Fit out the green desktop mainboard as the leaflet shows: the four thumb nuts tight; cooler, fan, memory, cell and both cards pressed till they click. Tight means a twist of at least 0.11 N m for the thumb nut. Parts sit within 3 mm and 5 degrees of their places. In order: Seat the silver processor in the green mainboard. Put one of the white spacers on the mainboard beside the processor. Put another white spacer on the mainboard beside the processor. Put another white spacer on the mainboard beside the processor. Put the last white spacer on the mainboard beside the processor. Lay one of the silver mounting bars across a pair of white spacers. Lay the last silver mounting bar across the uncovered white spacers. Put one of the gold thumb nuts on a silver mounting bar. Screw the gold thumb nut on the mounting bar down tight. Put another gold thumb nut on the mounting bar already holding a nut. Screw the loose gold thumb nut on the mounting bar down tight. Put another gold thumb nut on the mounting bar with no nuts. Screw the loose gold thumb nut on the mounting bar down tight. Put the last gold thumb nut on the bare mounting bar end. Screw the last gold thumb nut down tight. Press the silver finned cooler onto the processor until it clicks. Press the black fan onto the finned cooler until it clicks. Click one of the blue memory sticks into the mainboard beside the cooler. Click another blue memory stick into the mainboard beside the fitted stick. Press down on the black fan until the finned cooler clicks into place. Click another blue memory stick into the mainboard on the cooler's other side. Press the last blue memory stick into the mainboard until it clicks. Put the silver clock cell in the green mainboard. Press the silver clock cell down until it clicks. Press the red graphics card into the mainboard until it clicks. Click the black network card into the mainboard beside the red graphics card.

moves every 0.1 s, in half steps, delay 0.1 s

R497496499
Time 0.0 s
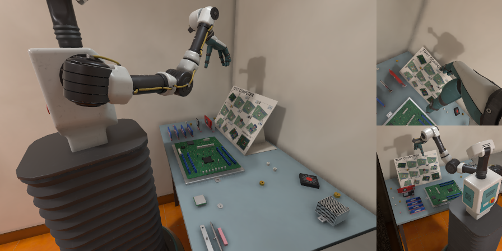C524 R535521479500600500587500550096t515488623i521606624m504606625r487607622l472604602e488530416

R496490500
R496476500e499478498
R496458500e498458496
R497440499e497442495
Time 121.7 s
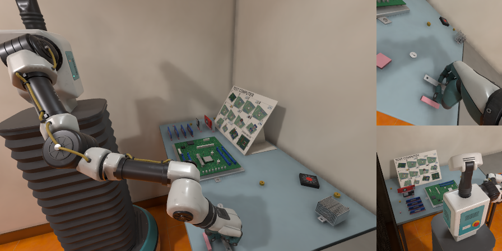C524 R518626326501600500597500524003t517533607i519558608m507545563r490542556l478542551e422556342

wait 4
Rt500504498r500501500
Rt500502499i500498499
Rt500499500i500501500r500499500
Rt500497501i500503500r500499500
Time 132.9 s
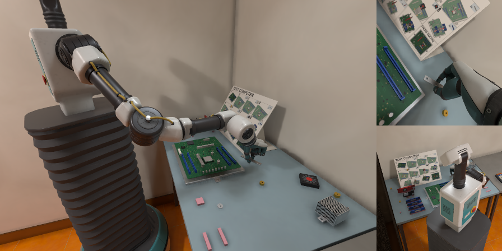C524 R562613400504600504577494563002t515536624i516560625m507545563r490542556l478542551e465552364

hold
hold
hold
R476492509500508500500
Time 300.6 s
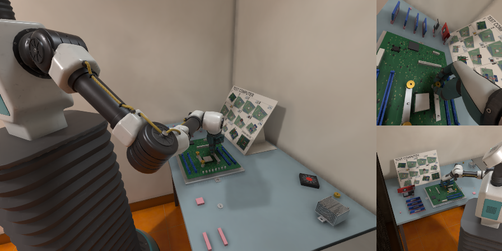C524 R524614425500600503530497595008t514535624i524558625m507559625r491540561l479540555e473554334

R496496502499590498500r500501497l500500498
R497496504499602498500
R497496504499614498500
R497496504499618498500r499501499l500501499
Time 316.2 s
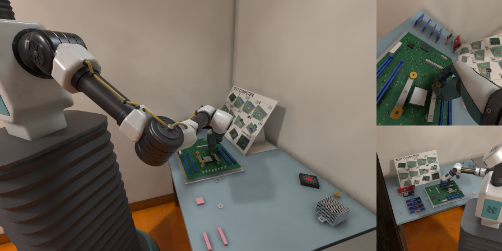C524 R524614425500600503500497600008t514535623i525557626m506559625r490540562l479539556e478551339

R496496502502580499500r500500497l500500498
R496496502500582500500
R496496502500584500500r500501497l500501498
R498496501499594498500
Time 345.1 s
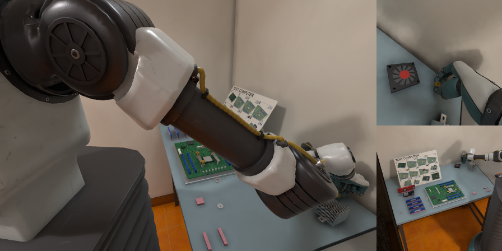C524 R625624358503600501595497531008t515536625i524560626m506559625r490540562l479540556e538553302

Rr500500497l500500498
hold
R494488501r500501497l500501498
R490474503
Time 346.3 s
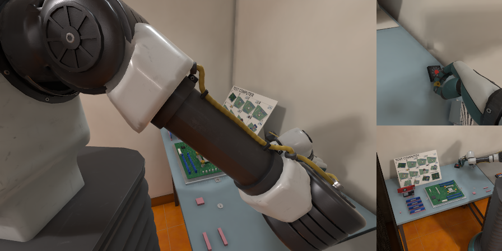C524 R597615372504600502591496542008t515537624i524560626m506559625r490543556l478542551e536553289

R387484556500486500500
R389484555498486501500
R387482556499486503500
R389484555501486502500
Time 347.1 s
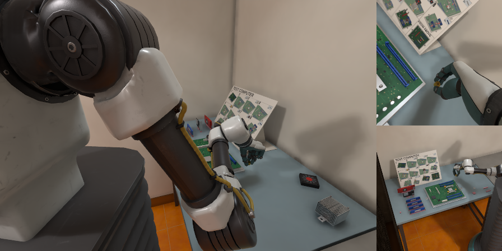C524 R553610394503600502581496558008t515537624i524560626m506559625r490543556l478542551e511573300

R394484551500486500500
R399486548500486500500
R419494539500490500500
R440506529501492502500
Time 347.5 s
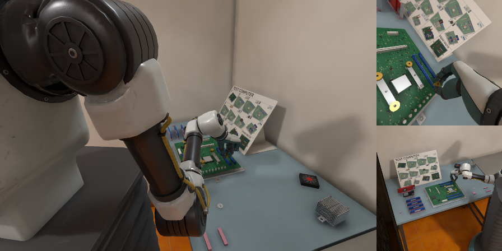C524 R533607404503600502576496565008t515537624i524560626m506559625r490543556l478542551e491579311

R468510516
hold
R496500502500500500500t502515495
hold
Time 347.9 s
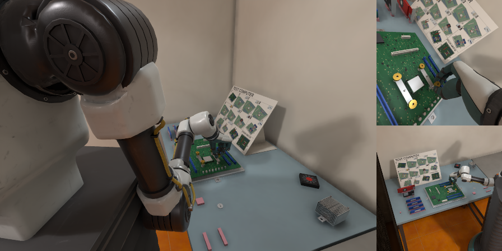C524 R528609407502600503574496567008t515537624i524560626m506559625r490543556l478542551e483580315

hold
hold
hold
hold
R499496498
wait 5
R498498501
hold
hold
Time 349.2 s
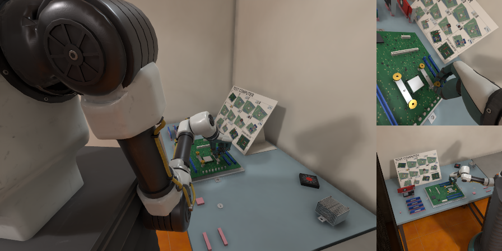C524 R528609407502600502574497567008t515536625i524560626m506559625r490543556l478542551e483580315

hold
R497500499
R497504499
R499508498
R500508500
R500510500
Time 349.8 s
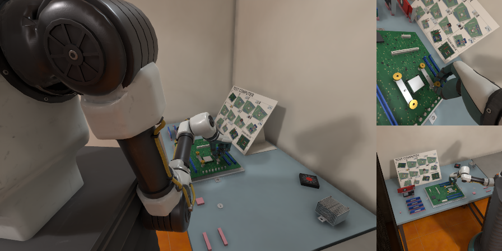C524 R528610407502600503574496567008t515536625i524560626m506559625r490543556l478542551e483580315

R497510499
R497508499
R497508499
R498506501
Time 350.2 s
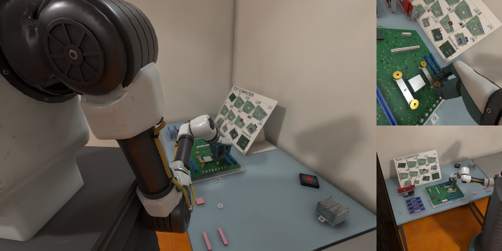C524 R528613407502600502574497567008t515536625i524560626m506559625r490543556l478542551e483580314

hold
R497496499
hold
hold
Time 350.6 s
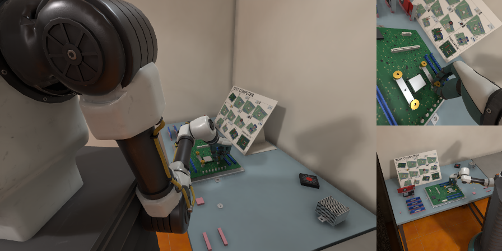C524 R528613407503600503574496567008t515536625i524560626m506559625r490543556l478542551e483580314

hold
hold
hold
R498498501500540500500t500515495
R496498502500580500500
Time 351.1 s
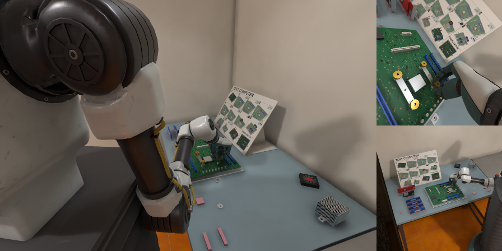C524 R528613407503600503575496566008t515536625i524560626m506559625r490543556l478542551e483580314

R495498503500606500500
R496498502499608498500
R497498504497610499500
R497498504498610501500
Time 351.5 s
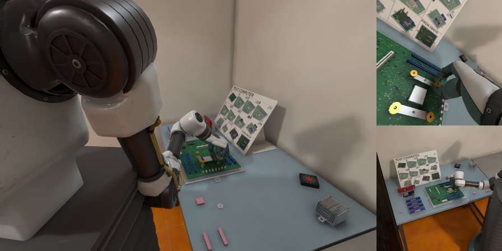C524 R528613407503600501600497503008t514536624i524560626m506559625r490543556l478542551e476577327

R499498503500608500500
R498498501500600500500t502511497i499493498m499494497
R498498501498566501500t501504499i500498499m500498499
R497498499498520501500t500499500i500501500m500501500
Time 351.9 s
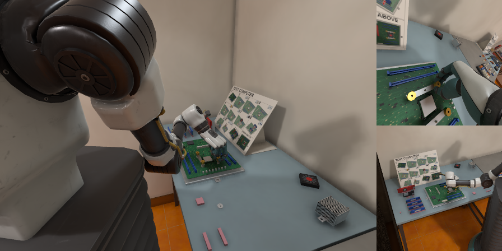C524 R528613408503600498579496439009t513536625i524559626m506559625r490543556l478542551e479567346

R496498497500458500500t500497500i500504500m501503500
R497498495501412502500t500495500i500505500m500505500
R497498495501386502500t501493500i499506500m500505500r500498504l500500503
R500496496500380500500t501496500i499503500m500504500l500499503
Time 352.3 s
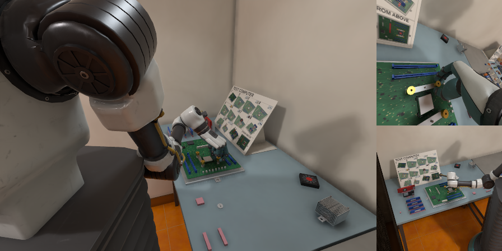C524 R527614408502600499594497466017t513532625i524564626m506564626r490543556l478542551e478570343

R500496496502380499500t501498500i499500500m500500499r500498507l501498506
R503496496502380499500t501500500i500498500m500499500r500500504l500499503
R501496497502380499500m500498500r500500502l500500503
R501496497502382499500m500499500r500500502l500500502
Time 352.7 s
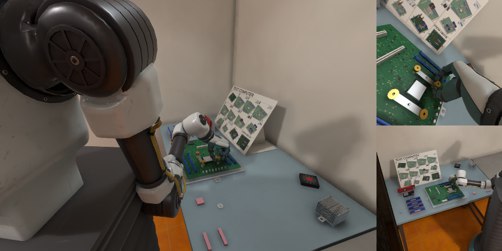C524 R528614407502600501590498544021t514529625i523565626m506565625r490541562l478540556e478579323

R501494497502384499500
R500494500503388501500r500500502
R499494503503390501500r500500502l501500501
R500496500503392501500
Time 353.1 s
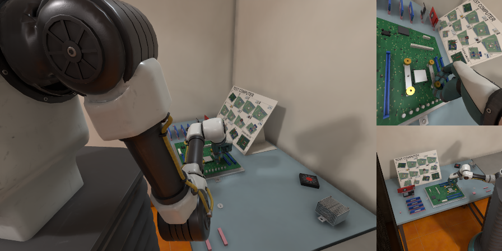C524 R528614407501600502535498594021t515529625i523565626m506565625r490541564l478540558e493579309

R500494500503390501500r500499501
R501496502501388502500l500499501
R499494503501386502500
R499494503501386502500
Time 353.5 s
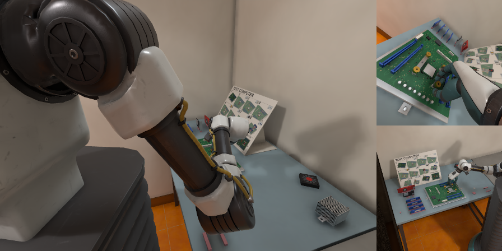C524 R528614407500600502463498593021t515529625i523565626m506565625r490540566l479539560e513572308

R499492503502386504500
R499494503499384503500
R496492502499400503500
R494492501499440503500
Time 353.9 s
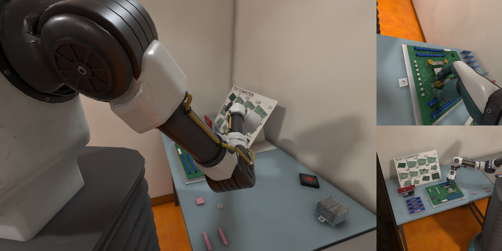C524 R529614407498600501409497541021t515529625i523564626m506565625r490540566l479539560e519564325

hold
hold
hold
hold
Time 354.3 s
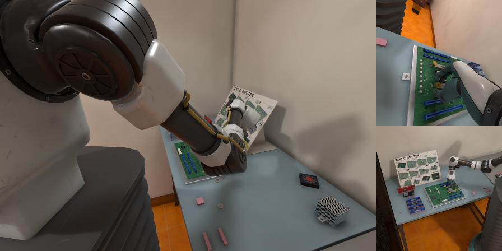C524 R528614407497600501403497526021t515529625i523564626m506565625r490540566l479539560e517561335

R498496501
Rt500506500i500494500m500495500
hold
R497496499500502500500t500506500i500494500m500495500
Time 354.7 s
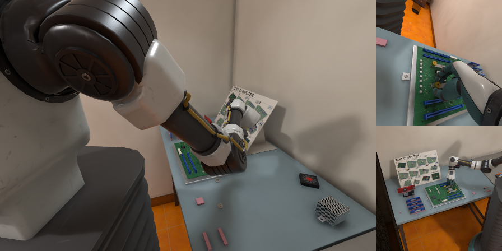C524 R528613407497600500403497526015t515531625i524562626m506562625r490540566l479539560e517561335

R497496499500506500500t500500499i500494499m500495500
R497496499502526499500t500500499i500499499m500497500
R499498498502566499500t501509498i499496499m500498499l500500499
R500498496500598500500t501516496i499495498m500497498r500500497l501500497
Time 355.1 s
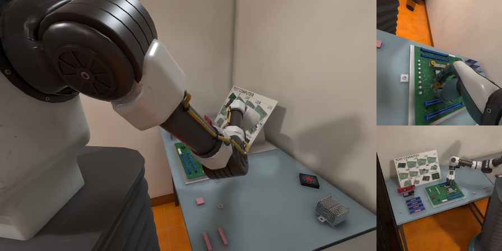C524 R528613408497600501407497536012t515531625i524559626m506558626r490540566l479539560e518562333

R497496495500612500500t502520494i498491497m499495497
R495496498502612499500t503517495i498490497m499494497r500500497l501501497
R494496501502610499500t504515495i498490496r500500497l501501497
R494496501502610499500r500500497
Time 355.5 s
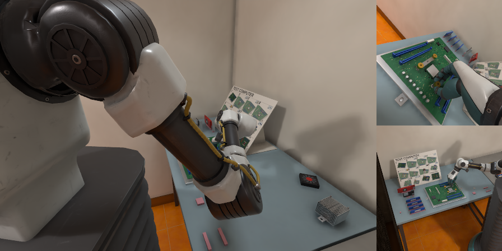C524 R529614407498600502455497589008t513536624i524559626m506558625r490540563l479539556e518569312

R496496500502608499500t505515495r500500497l500500498
R496496502502608499500
R496496502499610498500r500501497l500500498
R495496503499612498500
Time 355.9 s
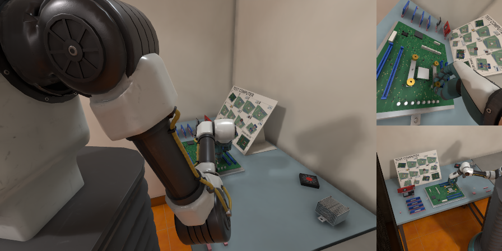C524 R528614407500600504526497597008t513535624i525558625m506558625r490540559l479540554e502577306

R495496504498614496500
R497496504499616498500r499501499l500501499
R497496504499618498500
R497496504497618499500
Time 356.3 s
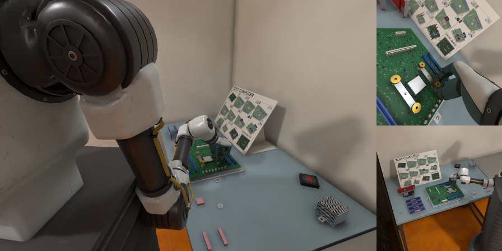C524 R528614407502600503585497552008t513535624i525558625m506558625r490541557l479540552e482580316

R497494504496620497500t505516495r500501499l500501499
R497494504497620499500
R499494503497620499500
R499494503497616499500t505514496i498492498m500495498r500501499
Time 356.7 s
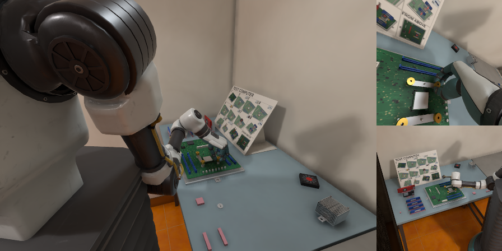C524 R528614407503600500597498475008t513535624i525558625m505558625r490542556l478542551e477574335

R501494502497580499500t502506498i499497499m500498499r500501500
R500494500497536499500t500499500i500501500m500501500r500499500
R500496500498472501500t500497500i500503500m500503500
R497496499498422501500t501496500i500505500m500505500
